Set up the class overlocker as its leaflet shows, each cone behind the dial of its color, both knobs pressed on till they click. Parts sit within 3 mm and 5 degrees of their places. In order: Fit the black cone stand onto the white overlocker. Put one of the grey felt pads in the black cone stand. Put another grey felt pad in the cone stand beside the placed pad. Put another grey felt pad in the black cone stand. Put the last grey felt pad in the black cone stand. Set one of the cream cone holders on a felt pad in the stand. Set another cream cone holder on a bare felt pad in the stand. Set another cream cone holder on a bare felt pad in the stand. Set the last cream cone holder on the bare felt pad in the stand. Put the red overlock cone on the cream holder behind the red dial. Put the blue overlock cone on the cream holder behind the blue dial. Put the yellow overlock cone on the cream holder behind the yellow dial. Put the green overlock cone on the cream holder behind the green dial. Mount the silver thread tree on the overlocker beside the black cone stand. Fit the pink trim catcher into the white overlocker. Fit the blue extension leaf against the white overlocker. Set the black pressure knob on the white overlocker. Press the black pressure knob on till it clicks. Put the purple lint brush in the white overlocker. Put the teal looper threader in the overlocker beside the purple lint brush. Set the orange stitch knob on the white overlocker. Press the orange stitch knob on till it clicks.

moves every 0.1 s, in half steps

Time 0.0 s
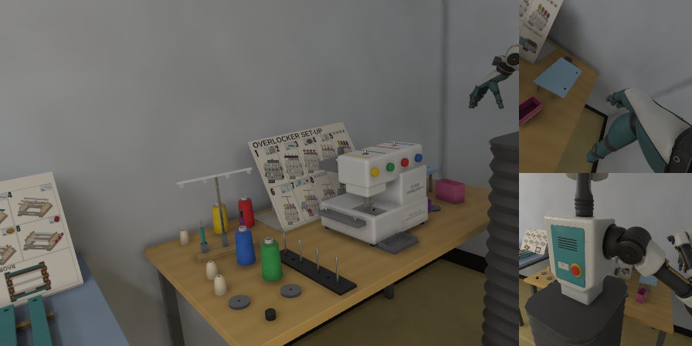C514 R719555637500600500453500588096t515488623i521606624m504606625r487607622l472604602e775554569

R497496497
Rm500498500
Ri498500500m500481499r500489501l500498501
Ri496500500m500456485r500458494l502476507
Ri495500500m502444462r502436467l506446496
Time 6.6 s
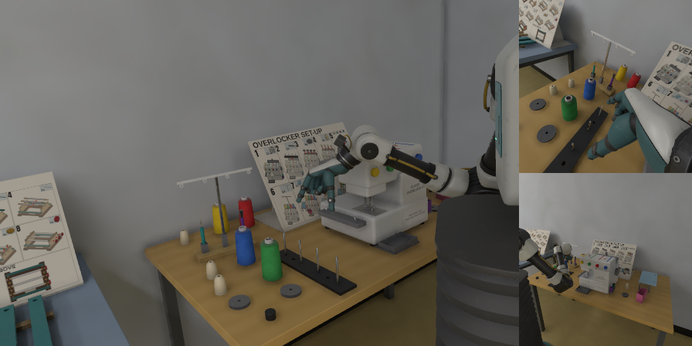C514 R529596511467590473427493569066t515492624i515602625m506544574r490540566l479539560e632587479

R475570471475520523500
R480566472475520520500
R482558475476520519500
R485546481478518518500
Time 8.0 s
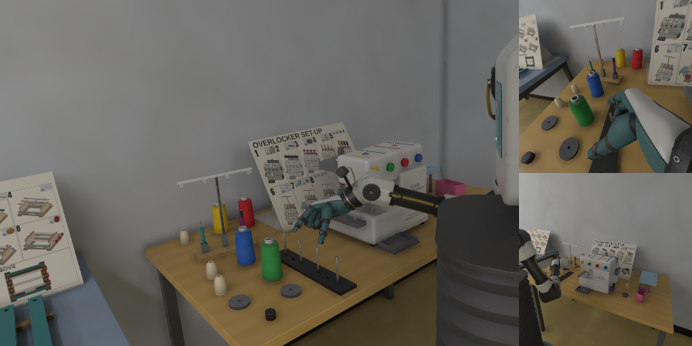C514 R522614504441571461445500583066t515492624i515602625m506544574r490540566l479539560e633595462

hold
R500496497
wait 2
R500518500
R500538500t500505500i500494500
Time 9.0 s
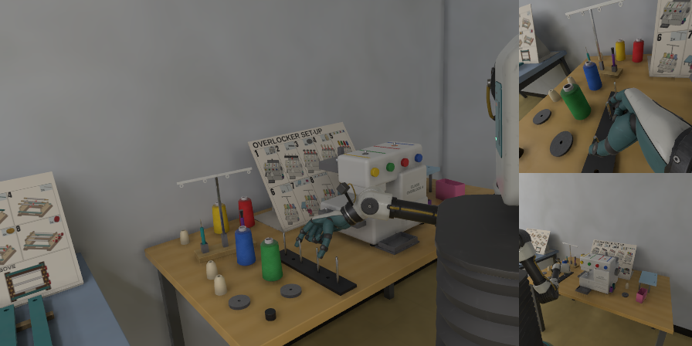C514 R522625504441570461445500583056t515498624i516595625m506544574r490540566l479539560e632596459

R501508499t500503500i500498500
Rt500505501i500494501m500500499
R500498500t500509501i500490501m500500497r500500497l501500497
Rt500512501i500487501
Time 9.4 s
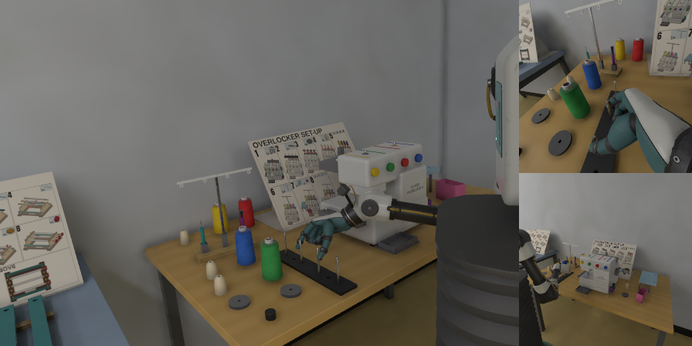C514 R522626504441571461445500583052t516501625i516591626m506544572r490540564l479539558e632596458

Rt500519500i500481500m500500497r500500497
Rt500520500i500481500m500500497r500500497l501501497
R500498497t500521500i501480500m500500497
Rm500500497r500500497
Rm500500497r500501497l500500498
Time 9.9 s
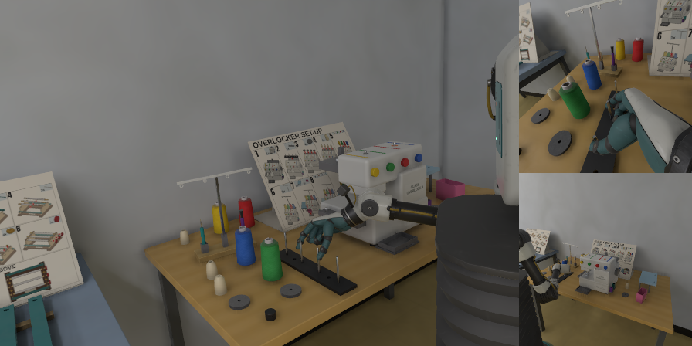C514 R522626504441571461445500583051t515502625i516591626m506544568r490540560l479540554e632596458

Rm500500497l500500498
hold
R499488499501502499500m500500497r500501498l500501498
R499470499
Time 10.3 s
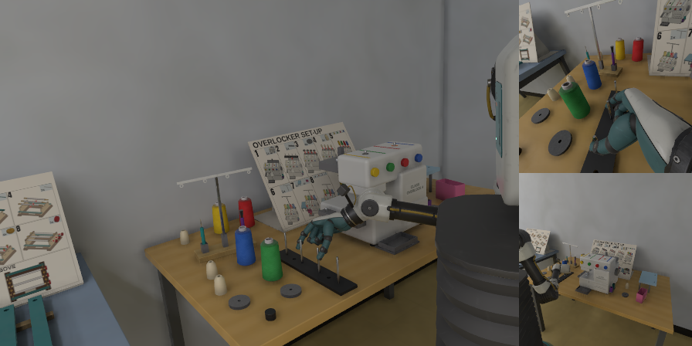C514 R522626504441571461445500583051t515502625i516591626m506544565r490541558l479540552e632596458

R497442506501508501500
R498416520503520500500m500501499r499501499l500501499
R498400534503528500500
R498392545504530501500
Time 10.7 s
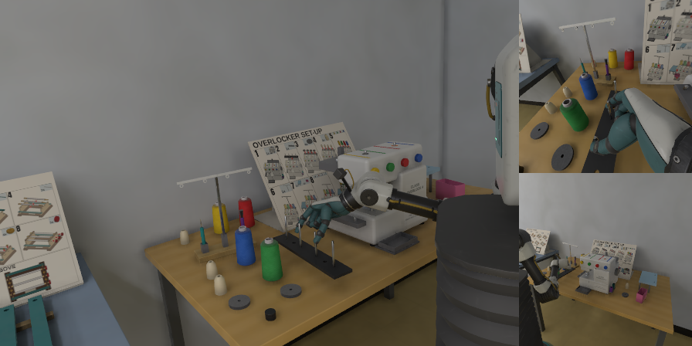C514 R522612508437572469455499589051t514502625i516591626m506545563r490542556l478542551e631596460

R501396554504530501500
R504398559503530500500
R507402562501530501500
R513404565501530501500
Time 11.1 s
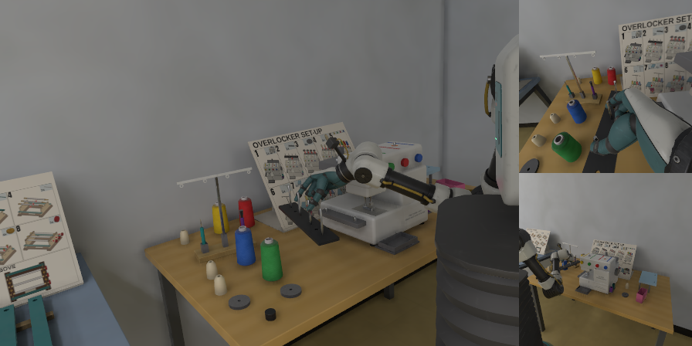C514 R522593520432571483473497596051t514502625i516591626m506545563r489542556l478542551e627593469

R519406567501532501500
R523410569503534500500
R527414570501534501500t503520500
R530418573501534501500
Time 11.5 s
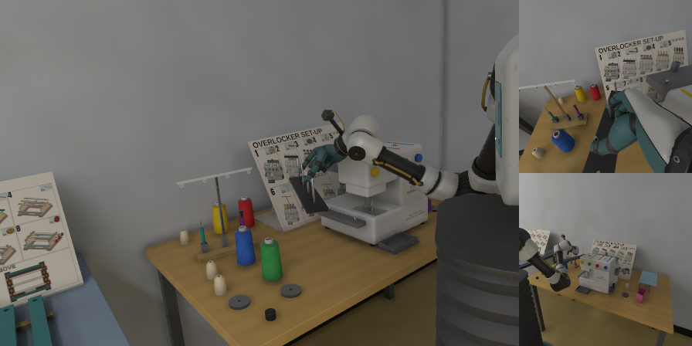C514 R527576535429571500496496600051t514502625i516591626m506545563r489542556l478542551e624586481

R537422574501536501500
R541428575500538500500
R549432577500538500500
R554438576501538501500
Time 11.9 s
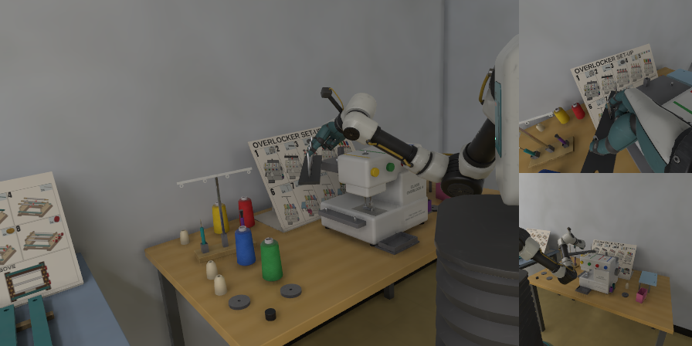C514 R535562551431570517521497598051t516502625i515591626m506545563r489542556l478542551e623577492

R558446575501540501500
R564454575501540501500
R568460573499540501500
R573470572499542501500
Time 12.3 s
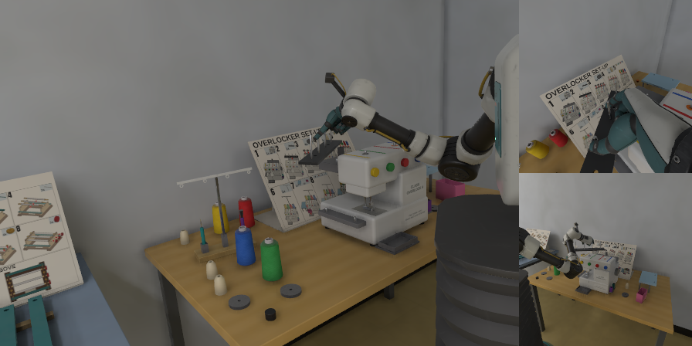C514 R547553567437570535546497589051t516502625i515591626m506545563r489542556l478542551e626568501

R575478569499542501500
R578488566500540500500
R579500562500540500500
R582512559497540500500
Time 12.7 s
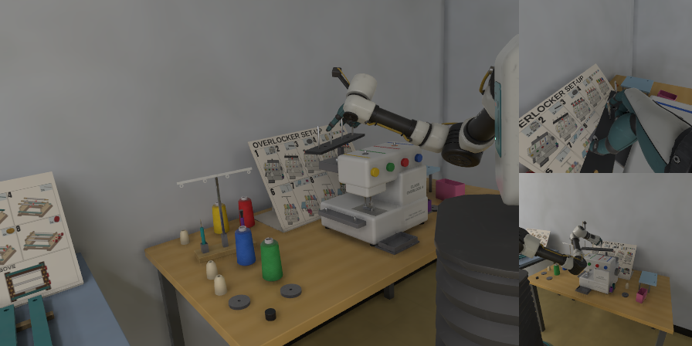C514 R563552582448570550568498573051t516502625i515591626m506545563r489542556l478542551e631561505

R572526549497538500500t500520500
R557538535497534500500
R534544519497524500500
R516532507
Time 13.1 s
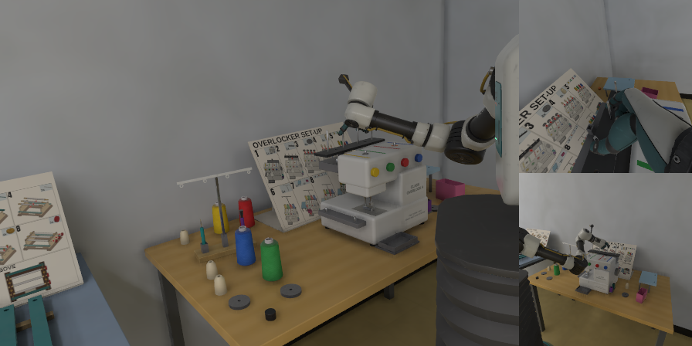C514 R575559590460571558583500556051t515502625i515591626m506545563r489542556l478542551e632561505

R504516498
hold
hold
hold
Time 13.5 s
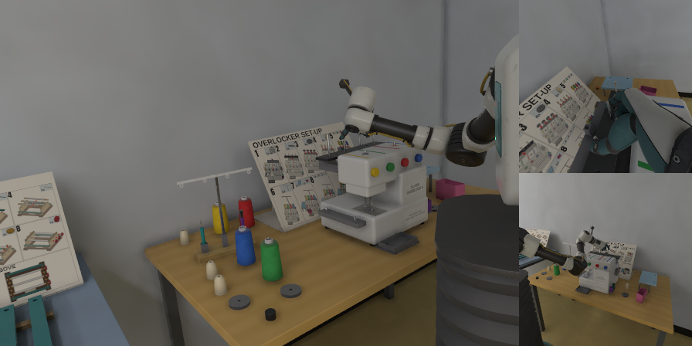C514 R575562591461571559583500555051t515502625i515591626m506545563r489542556l478542551e632561505

hold
hold
R500496497
R500500497501500501500
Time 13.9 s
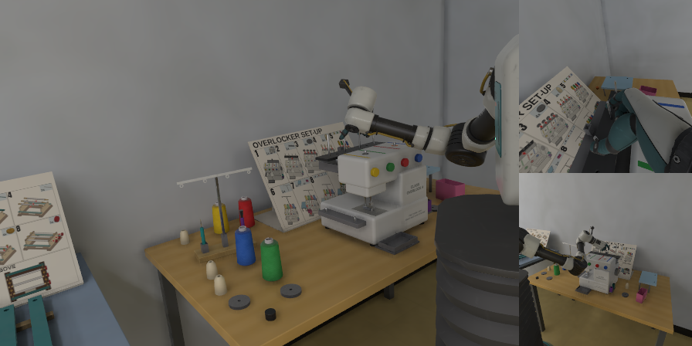C514 R575562591461571559583500555051t515502625i515591626m506545563r489542556l478542551e632562505

R500504497
R500506497
R500506497
R501506496
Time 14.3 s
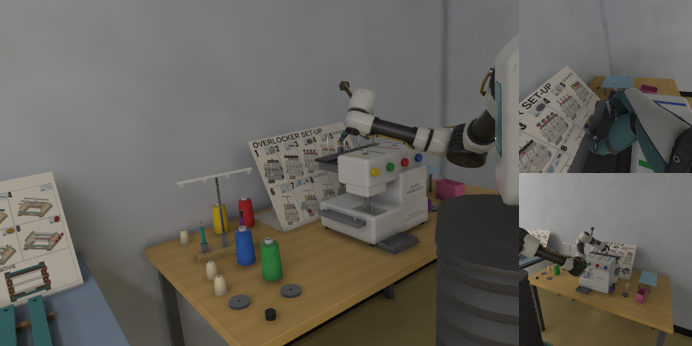C514 R575563591460570559583500555051t515502625i515591626m506545563r489542556l478542551e633562504

R501506496
R500504497
R500506497t502520500
R500506497
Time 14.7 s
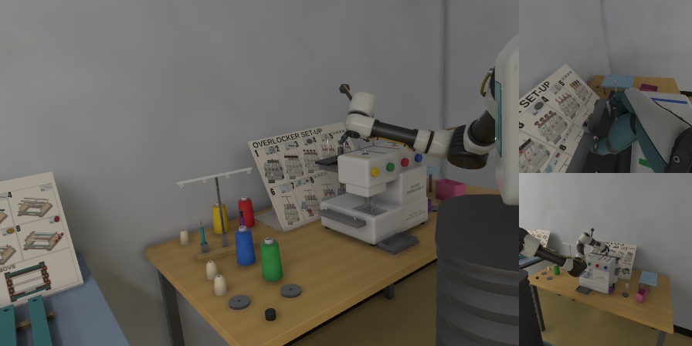C514 R575566591460570559583500555051t515502625i515591626m506545563r489542556l478542551e633563503

R501504496
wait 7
Rt501510500i500490500
Rt499500500i500499500
Rt500498500i500502500
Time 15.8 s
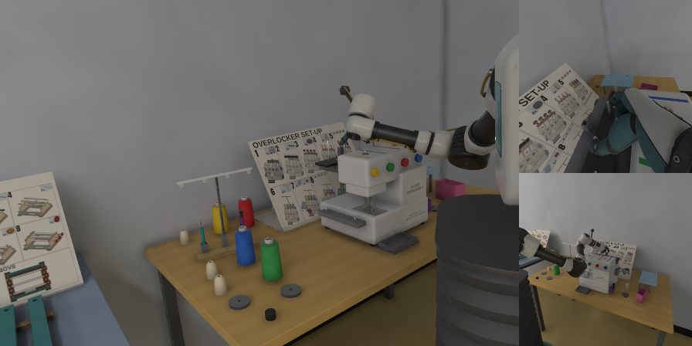C514 R575567591460570559583500555052t515501625i515591626m506545563r489542556l478542551e633563503

Rt500496500i500504500
Rt501492500i500509500m500499503r500499502l500499501
Rt501492499i500509499m500500506r500499504l501497503
Rt500495499i500506499m500500506l501498505
